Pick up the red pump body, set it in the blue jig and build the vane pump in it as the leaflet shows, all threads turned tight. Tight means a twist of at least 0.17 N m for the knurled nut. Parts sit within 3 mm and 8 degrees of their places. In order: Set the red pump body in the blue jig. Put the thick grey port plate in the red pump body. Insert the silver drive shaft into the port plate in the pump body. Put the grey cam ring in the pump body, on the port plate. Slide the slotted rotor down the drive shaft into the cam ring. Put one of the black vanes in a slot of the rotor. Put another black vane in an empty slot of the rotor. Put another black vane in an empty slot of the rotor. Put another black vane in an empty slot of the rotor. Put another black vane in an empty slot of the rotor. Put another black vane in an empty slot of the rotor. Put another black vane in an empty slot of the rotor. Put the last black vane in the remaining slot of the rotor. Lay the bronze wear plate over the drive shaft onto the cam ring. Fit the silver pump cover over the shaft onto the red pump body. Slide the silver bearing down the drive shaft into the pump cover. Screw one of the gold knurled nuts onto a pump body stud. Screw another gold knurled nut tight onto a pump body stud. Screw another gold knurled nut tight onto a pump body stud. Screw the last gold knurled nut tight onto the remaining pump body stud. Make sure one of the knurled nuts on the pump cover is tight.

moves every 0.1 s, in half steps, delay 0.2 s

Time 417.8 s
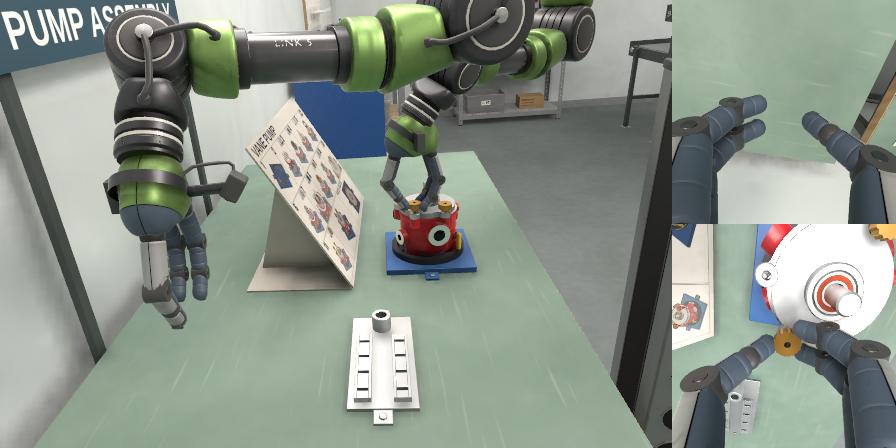C525 R523590454500600500598500521013t500485645i512516646m488515646e606531514 L451571357500600500502500400030t500524645i512477647m488477646e534512400

R506498502t500506498i500495499m500494498
R509496502t500501500i500499500m500499500
Rt500501500
Ri500499500
Rm500499500
hold
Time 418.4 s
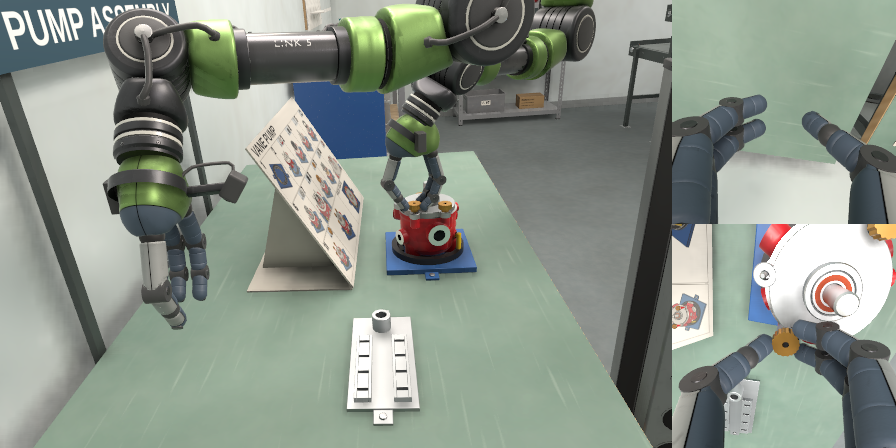C525 R523589454499600500598500521016t500482646i512516646m488516647e606531515 L451571357500600500502500400030t500524645i512477647m488477646e534512400

hold
R506500502498546499500t500504498i500499499
R506500502498592499500t500505498
R504500501500630500500t500506498
R503500503500642500500t500507498
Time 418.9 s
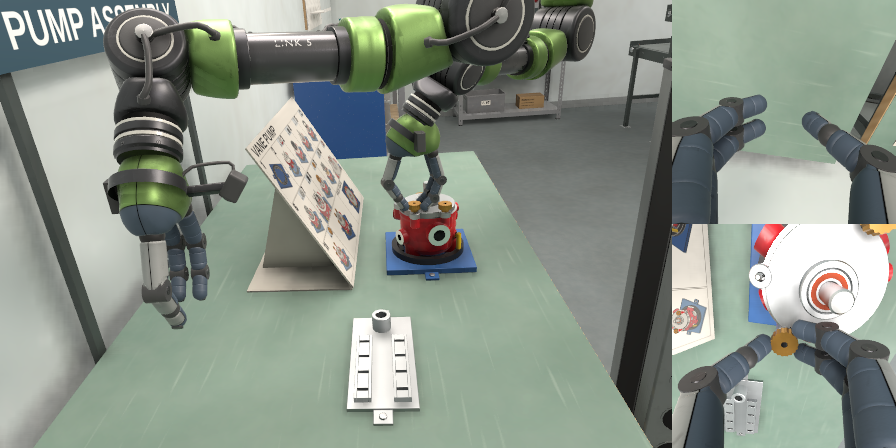C525 R523589454500600499600500501016t500481646i512515646m488515647e605531513 L451571357500600500502500400030t500524645i512477647m488477646e534512400

R504498501502646501500t500508497
R506498502500646500500
R506498502501646498500t500508497
R506498502501630498500t500503498i500505500m500505499
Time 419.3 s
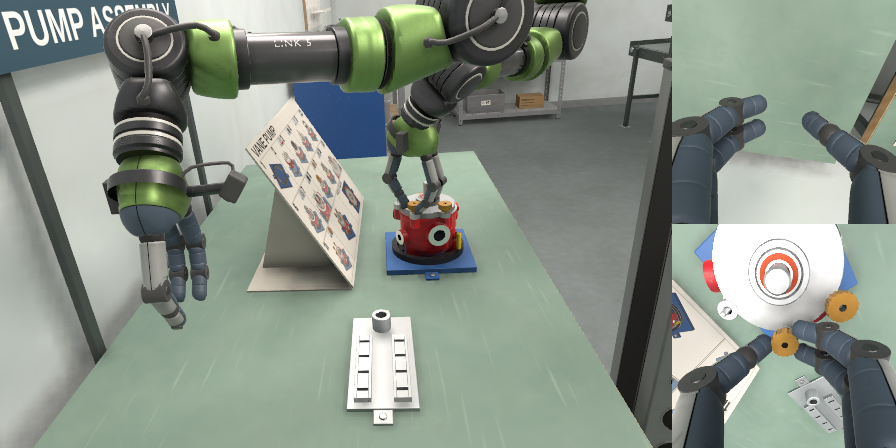C525 R523590455500600498561499421015t500483645i512515646m488515647e597528504 L451571357500600500502500400030t500524645i512477647m488477646e534512400

R504498501503554500500t500499498i500509500m500508499
R506498500503464500500t500498499i500509501m500508499
R506498500503396500500t500497499i500503501m500504500
R504498501503366500500t500497500m500500501
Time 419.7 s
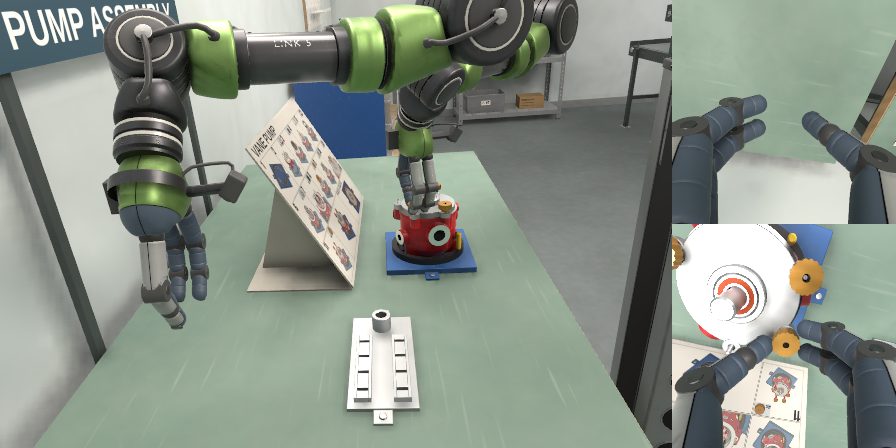C525 R523590454500600499535499406024t500481644i512523646m488522646e592526499 L451571357500600500502500400030t500524645i512477647m488477646e534512400

R503496503502358501500i500498500
R502498501500356503500t500497501i500496500m500497500
R502498501499356502500i500495500m500495500
R500498500500372503500t500498501i500495500m500495500
